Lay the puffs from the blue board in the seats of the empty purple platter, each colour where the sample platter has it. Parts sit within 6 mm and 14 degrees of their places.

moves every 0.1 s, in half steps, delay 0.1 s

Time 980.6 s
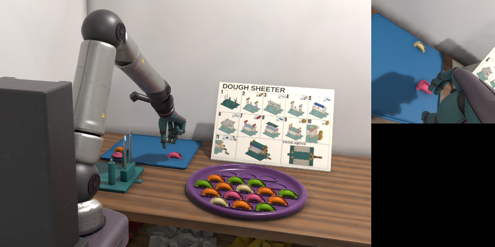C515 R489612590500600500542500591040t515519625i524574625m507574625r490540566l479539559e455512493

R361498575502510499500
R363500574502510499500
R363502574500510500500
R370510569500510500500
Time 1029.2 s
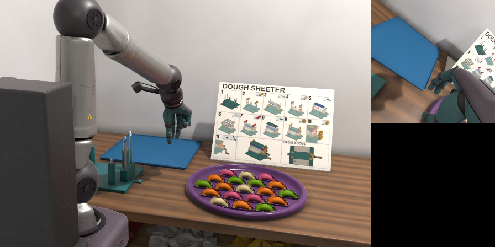C515 R496596556500600500525500597044t515517624i524576626m506576625r490540566l479539560e449503463

hold
R499500498
hold
hold
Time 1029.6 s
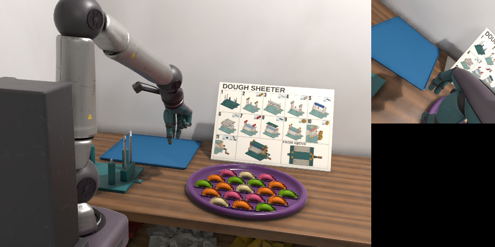C515 R496596556500600500525500597044t515517624i524576626m506576625r490540566l479539560e449503464

hold
hold
hold
hold
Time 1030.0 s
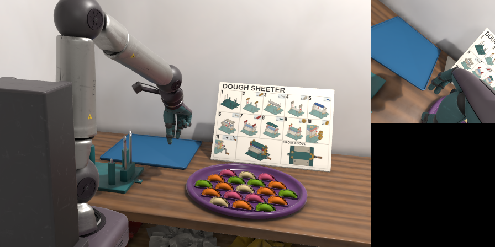C515 R496596556500600500525500597044t515517624i524576626m506576625r490540566l479539560e449503464

done
